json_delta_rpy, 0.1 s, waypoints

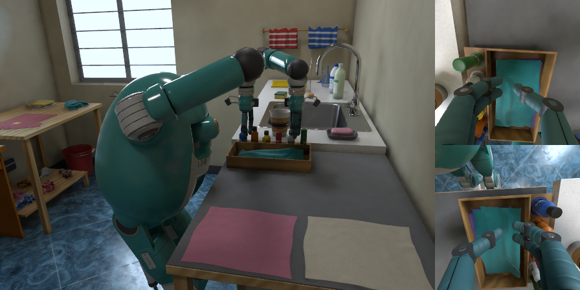R 235 228 110, -1 1 -100, -5 100 1, 15, tips 0 -17 145, 12 16 146, -12 16 146. L 418 240 113, 0 2 -100, 5 -100 -2, 16, tips 0 17 145, 12 -16 146, -12 -16 147. Base. Camera 516 -1000 524, -29 89 -35, 95 30 -4

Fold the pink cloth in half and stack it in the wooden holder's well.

{"right": {"position": {"x": 0.1, "y": -0.9, "z": 0.9}, "rotation": {"roll": -0.5, "pitch": 0.1, "yaw": 0.0}, "grip": 0.13, "thumb": {"thumb_x": 0.0, "thumb_y": -0.4, "thumb_z": -0.2}, "index": {"index_x": 0.0, "index_y": -0.9, "index_z": 0.0}, "middle": {"middle_x": 0.0, "middle_y": 0.5, "middle_z": 0.2}}, "left": {"position": {"x": -0.4, "y": -0.3, "z": 1.1}, "rotation": {"roll": -0.6, "pitch": -0.1, "yaw": 0.1}, "thumb": {"thumb_x": 0.0, "thumb_y": 1.8, "thumb_z": 1.1}, "index": {"index_x": 0.0, "index_y": -0.1, "index_z": 0.0}, "middle": {"middle_x": 0.0, "middle_y": 0.1, "middle_z": 0.0}}, "base": {"forward": 0.1, "left": 0.0, "turn_left": 0.0}}
